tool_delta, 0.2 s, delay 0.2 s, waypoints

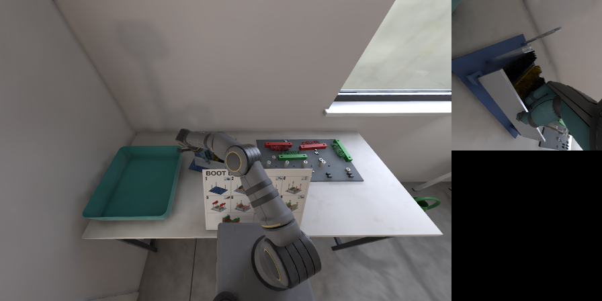R -87 655 475, 30 86 -41, 40 28 87, 1, tips 13 32 105, 19 44 105, 5 45 105. Base. Head 0 50. Camera 749, 0 77 64, 100 0 0

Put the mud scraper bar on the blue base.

R504502498500501500499t502513496i499492497m500495498 B500499500 E498499
